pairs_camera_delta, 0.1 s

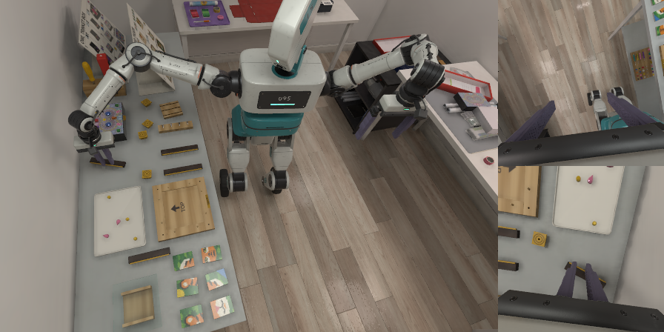R -595 -17 1142, -10 52 85, -96 18 -23, 22. L 443 -108 935, -10 52 85, -99 4 -14, 128. Base. Camera 1121, 10 -51 -85

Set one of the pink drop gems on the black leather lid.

R: position x=+0 y=+1 z=+0 rotation rx=+0.2 ry=+0.0 rz=+0.0 | L: position x=+0 y=+2 z=+0 rotation rx=+0.3 ry=+0.0 rz=+0.0 | base forward=+48 left=+0 turn_left=-0.2
